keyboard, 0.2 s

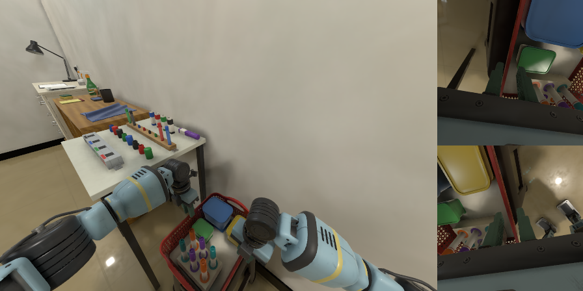R 82 530 228, -11 99 6, 77 13 -62, 24. L -121 535 383, 13 99 -9, 78 -15 -60, 23. Base. Head 0 30. Camera 709, 0 50 87, 100 0 0

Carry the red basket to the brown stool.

R> a1 r39 s20 L> d2 r38 s23
